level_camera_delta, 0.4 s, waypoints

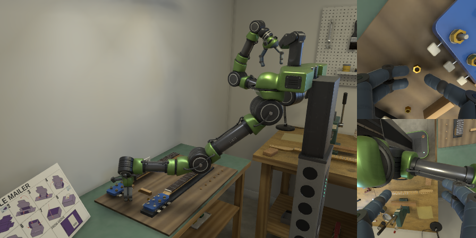R 555 125 1697, 12 98 -13, -81 17 56, 90, tips 0 -54 146, 12 53 147, -12 53 147. L -252 785 1292, -1 100 7, -11 -7 99, 23, tips 0 21 130, 12 -20 131, -12 -20 131. Base. Camera 1672, 0 27 96, 100 -1 0

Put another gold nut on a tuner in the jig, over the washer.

R500500500500500500501t500500500i500500500m500500500 L500517500500501500499t500500500i500500500m500500500 B500500500
